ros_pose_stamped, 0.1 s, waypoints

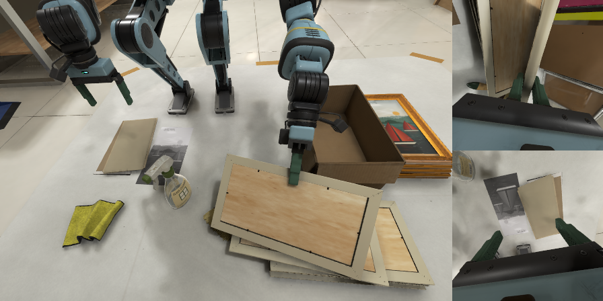R 341 -201 263, 0 0 -100, 0 -100 0, 110. L 569 324 187, 68 -12 -72, 70 -20 69, 19. Camera 837 215 604, -65 -10 -76, -6 99 -8
right_pose: {position: {x: 0.3412, y: -0.2010, z: 0.2632}, orientation: {x: -1.000, y: 0.000, z: 0.001, w: 0.000}}
right_gripper: {position: 0.1100}
left_pose: {position: {x: 0.5693, y: 0.3243, z: 0.1874}, orientation: {x: 0.734, y: 0.568, z: 0.249, w: 0.277}}
left_gripper: {position: 0.0192}

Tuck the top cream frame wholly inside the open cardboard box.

right_pose: {position: {x: 0.3411, y: -0.2013, z: 0.2634}, orientation: {x: -1.000, y: 0.000, z: 0.000, w: 0.000}}
left_pose: {position: {x: 0.5871, y: 0.3183, z: 0.2084}, orientation: {x: 0.746, y: 0.561, z: 0.218, w: 0.284}}
left_gripper: {position: 0.0005}
